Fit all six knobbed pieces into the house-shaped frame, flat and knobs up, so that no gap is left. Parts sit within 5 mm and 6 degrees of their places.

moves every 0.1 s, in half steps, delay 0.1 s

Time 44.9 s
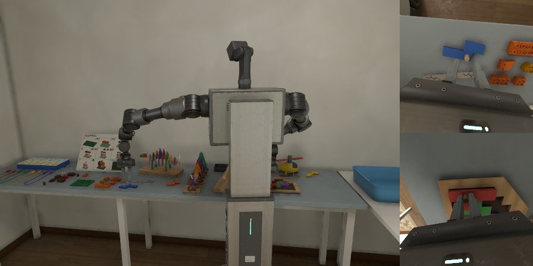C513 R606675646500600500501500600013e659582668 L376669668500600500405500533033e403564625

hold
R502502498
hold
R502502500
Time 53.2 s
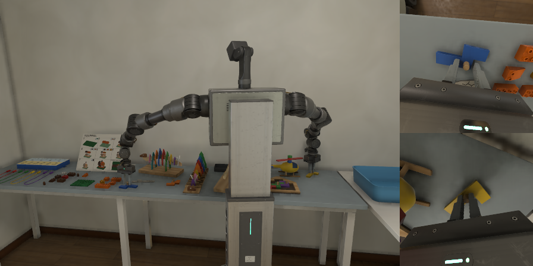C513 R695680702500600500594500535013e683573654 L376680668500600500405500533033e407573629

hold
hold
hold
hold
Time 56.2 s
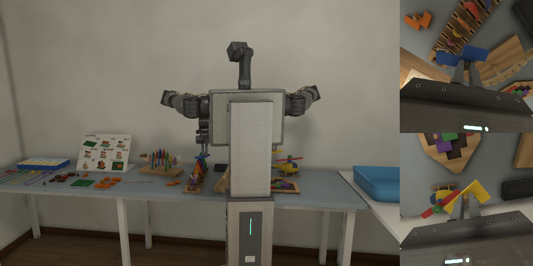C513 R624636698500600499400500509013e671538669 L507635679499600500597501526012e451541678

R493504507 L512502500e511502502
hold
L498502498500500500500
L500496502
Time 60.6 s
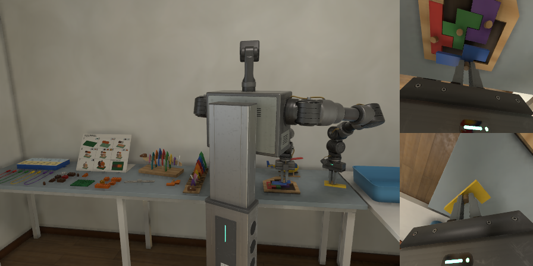C513 R688662612500600500441500581013e700557564 L625668635500600500598500481012e577569659

hold
hold
hold
L501502504
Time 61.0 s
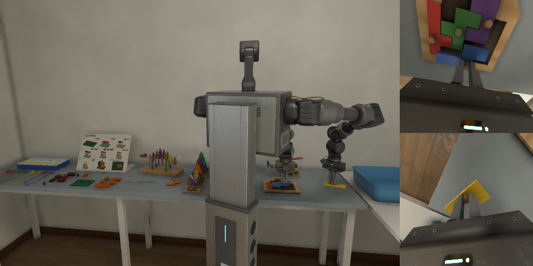C513 R688662612500600500441500580013e700557564 L625669635500600500598500481012e578570658

L501506506
L501508506
L498510502
L498512500
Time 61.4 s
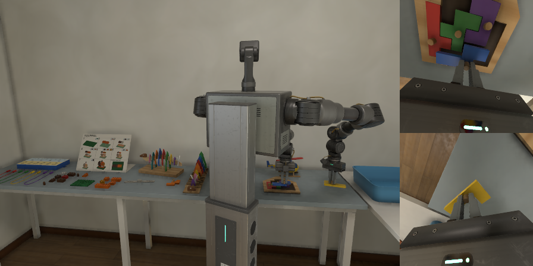C513 R687662612500600500441500580013e700557564 L626670636500600500598500481012e578570658

L500512500
L500510500
L500510500
L500512500
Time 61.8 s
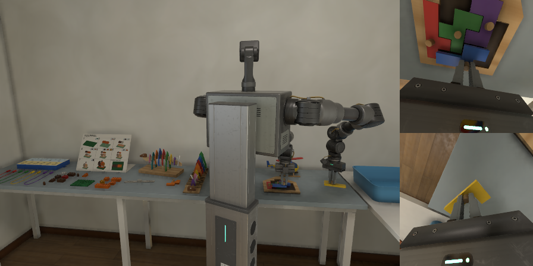C513 R687662612500600500441500580013e700557564 L626673636500600500598500481012e577572657

L500510500
L500508500
hold
L500504500
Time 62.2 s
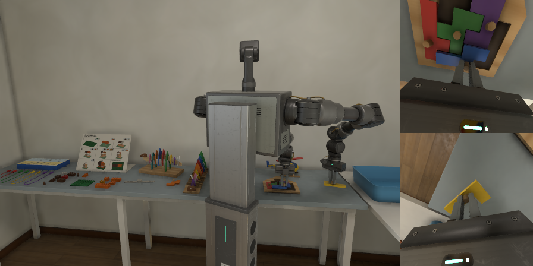C513 R687662612500600500441500580013e700557564 L626675636500600500598500481012e578574656

L498502500
hold
L498502498
hold
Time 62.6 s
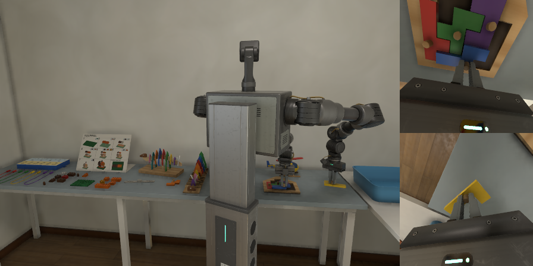C513 R687662612500600500441500580013e700557564 L625675636500600500598500481012e578574656

L500502498
L502502500
L502502502
L500502502
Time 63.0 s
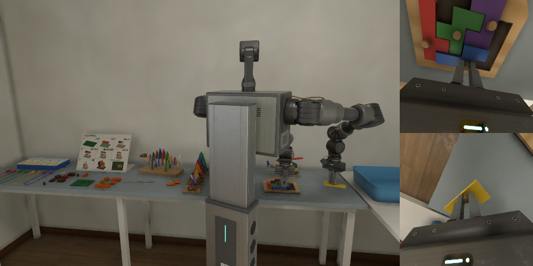C513 R687662612500600500441500580013e700557564 L626675636500600500598500481012e578574656

hold
L496502501
L498502498
hold
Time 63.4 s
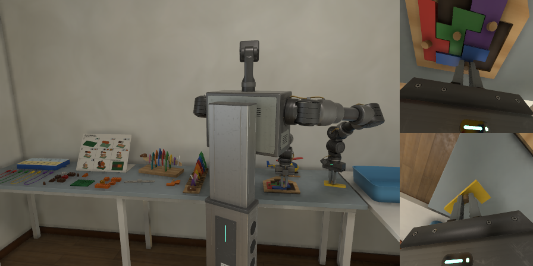C513 R687662612500600500441500580013e700557564 L625676636500600500598500481012e578575656

L500502498
L500504500
L500508500
L498508500
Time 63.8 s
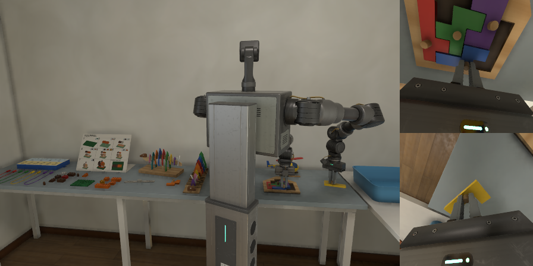C513 R687662612500600500441500580013e700557564 L625677636500600500598500481012e578575656

L498506500
hold
hold
L500500500500500500511
hold
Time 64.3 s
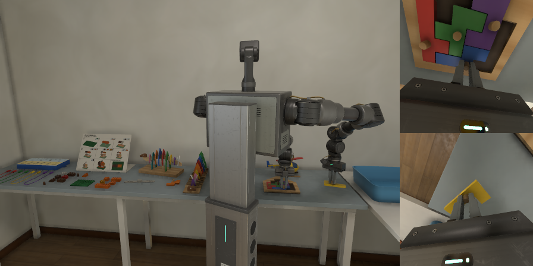C513 R687662612500600500441500580013e700557564 L625678636500600500598500481012e577576655

hold
hold
L500496500
R496498503500496500500 L498478500
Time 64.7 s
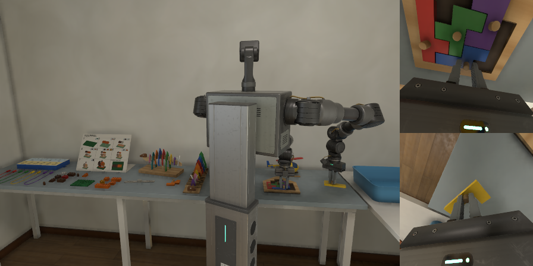C513 R687662612500600500441500580013e700557564 L625678636500600500598500481023e577576655

R489498506500488500500 L494458503500498500509
R472498515500470500500 L480440514500494500500
R456498526500452500500e484490539 L460432525500490500500
R435496537500432500500 L430428540500482500500
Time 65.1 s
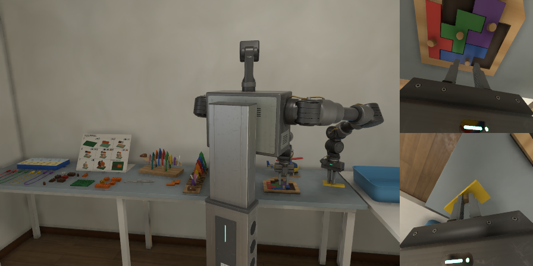C513 R684662614500600500430500571013e698556568 L623669637500600500599500484032e574569663

R423496546500418500500 L404432555498476500500
R415498549500410500500 L387436562498472500500e406446593
R413500549500406500500 L378440561500470502500e399438586
R413502549500404500500 L374444556500470502500e395444575
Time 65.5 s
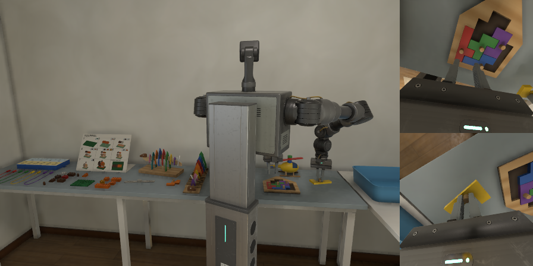C513 R671662622500600500404500529013e693555579 L607656647501600500600499498032e561562677

R415506547500404500500 L371448554498470502500e382452569
R415508549502406500500e442510567 L369450555498468502500e380436561
R419512546500412500500e443518558 L367454551498468502500e376438547
R429518538500424500500 L366460545498468502500e363454539
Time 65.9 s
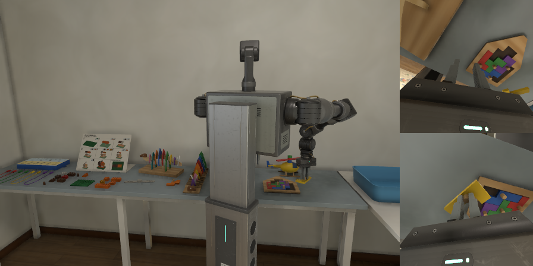C513 R653663633500600500407500462013e681554594 L581645659501600500598499519032e538550692

R443522532500438500500 L361464544498468502500e349466530
R465524520500460500500 L361472540500468502500
R482522511500478502500e485524509 L356478538500468502500
R494514503 L355484533500468502500
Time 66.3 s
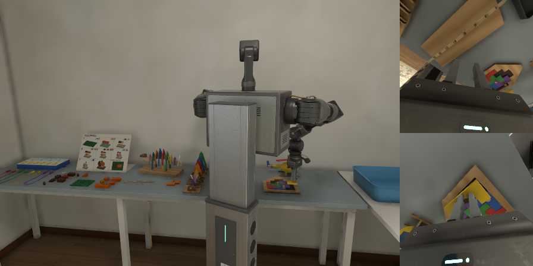C513 R641667639500600499433500426013e671558604 L554638668500600500591500541032e509542698

R500504500502498500500 L357488528498466500500
R500498500 L356494524500466500500
L353502521500468502500e331510435
L353510517500468502500e338514418
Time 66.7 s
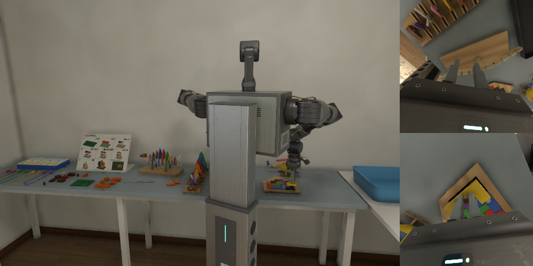C513 R641669640500600500436500423013e671560604 L520635675500600500577500563032e463542689

L358516512500468502500e344526403
L355526508500468502500
L357534506500468500500
L360546501500468500500
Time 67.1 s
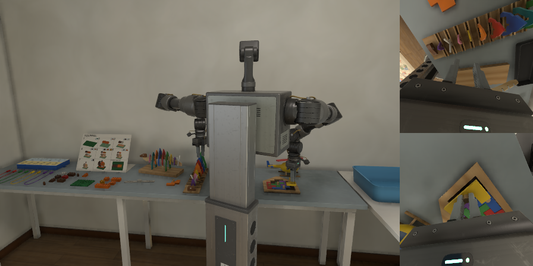C513 R641669640500600500436500423013e671560604 L495638677500600500564500577032e439547673

L366556498500470502500
L371566495500472502500
L381574494500474502500
L406578494502478500500e482490468
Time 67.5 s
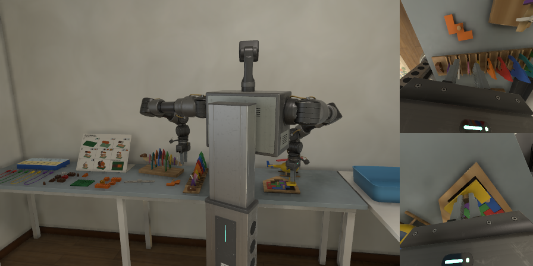C513 R640669640500600500436500423013e671560604 L467650677500600499546501589032e422551651

L432576495502484500500e501482508
L465564498e515490530
L488550500e518502533
L502526500
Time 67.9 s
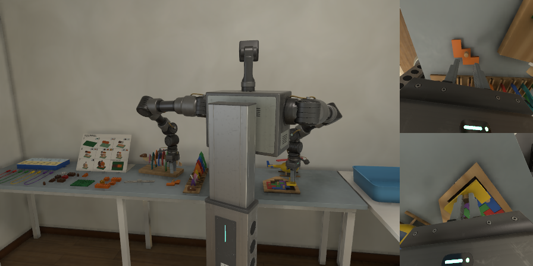C513 R640669640500600500436500423013e671560604 L451665676500600499535501594032e421549649

hold
hold
R500500498 L500500500
hold
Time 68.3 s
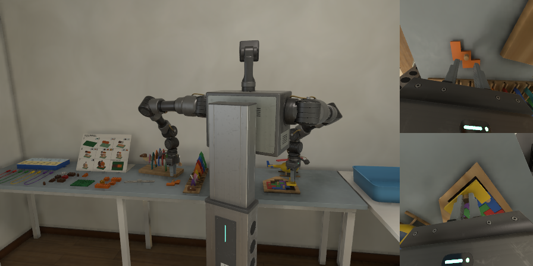C513 R641669640500600500436500423013e671560604 L452668676500600500535500594032e422550652

hold
hold
hold
L502498498
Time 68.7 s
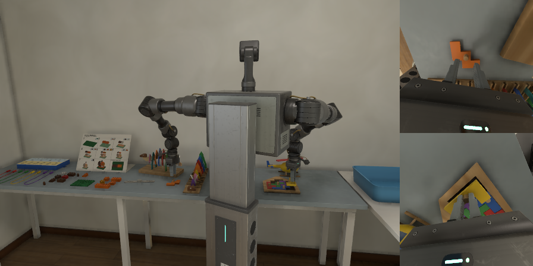C513 R641669640500600500436500423013e671560604 L452668676500600500535500594032e422550652

hold
hold
hold
R500502500
R500506498
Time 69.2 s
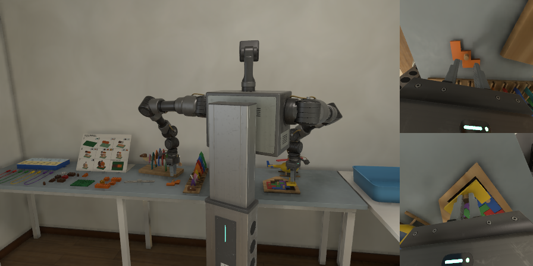C513 R641669640500600500436500423013e671560604 L452668676500600500535500594032e422550652

R500508498
R500510498
R500512500
R500512500
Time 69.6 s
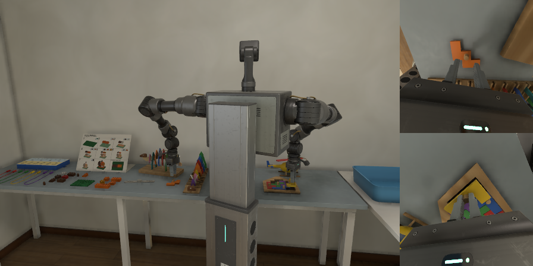C513 R640671640500600500436500423013e670562604 L452668676500600500535500594032e422550652

R500512500
R500512498
R500512498
R500508500
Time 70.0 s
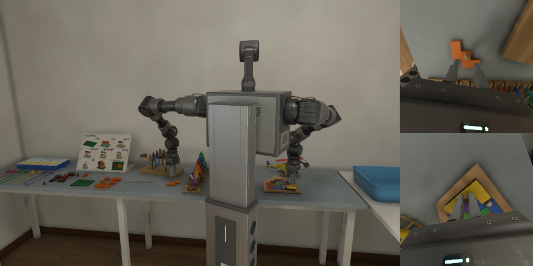C513 R640673640500600500436500423013e670563604 L452668676500600500535500594032e422550652

R502506500
R502504500
R500504502
R498502502
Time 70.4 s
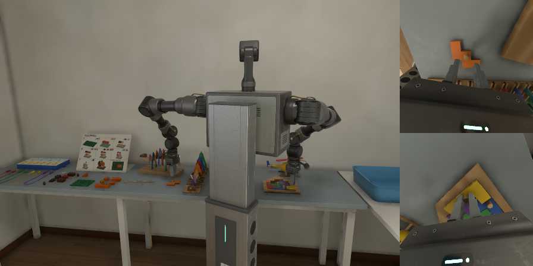C513 R641675640500600500436500423013e669565604 L452668676500600500535500594032e422550652

R498502500
R499502496
hold
R502502498
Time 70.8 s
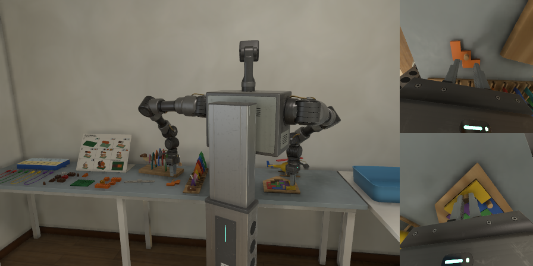C513 R640675639500600500436500423013e669565604 L452668676500600500535500594032e422550652

R502502502
hold
R500502502
R498502500
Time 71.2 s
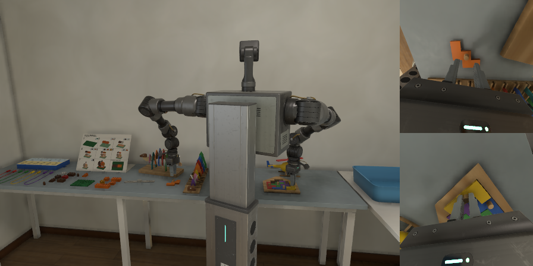C513 R640676640500600500436500423013e669565604 L452668676500600500535500594032e422550652

R498502498
R498502498
R500502498
R502504498
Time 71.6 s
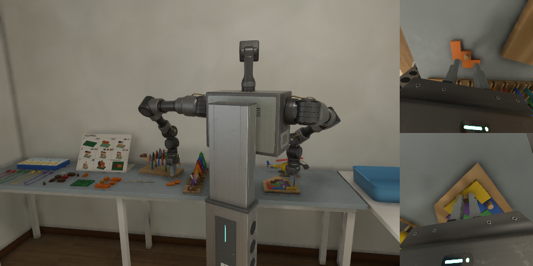C513 R640676640500600500436500423013e669566604 L452668676500600500535500594032e422550652

R502506500e501514496
R502508502e503516493
R500506500e503518493
R502504500e501512496
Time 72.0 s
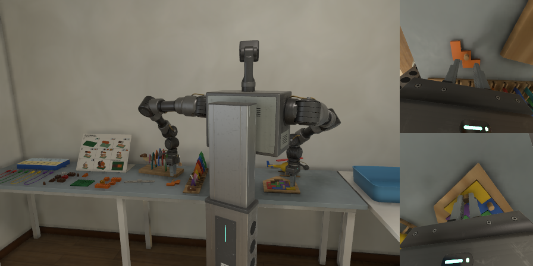C513 R640678640500600500436500423013e669568603 L452668676500600500535500594032e422550652

R500502500
hold
hold
L500504500
L500510500
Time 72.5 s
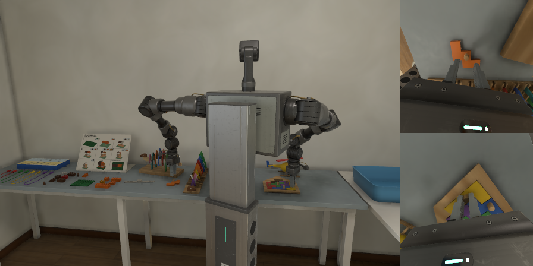C513 R640678640500600500436500423013e670569602 L452668676500600500535500594032e422550652

L500522500
L500536500
L500544500
L500542500
